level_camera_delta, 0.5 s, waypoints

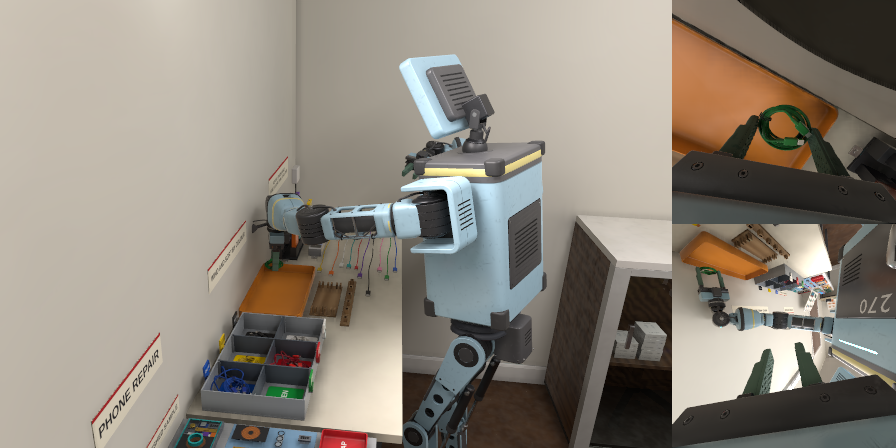R 277 518 1884, -53 20 -83, 85 9 -52, 31. L -188 801 1721, -6 100 -1, -15 0 99, 69. Base. Camera 872, 1 35 93, 100 -3 0

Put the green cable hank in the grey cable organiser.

R500501500500500500500 L513465398500490500494 B500500500
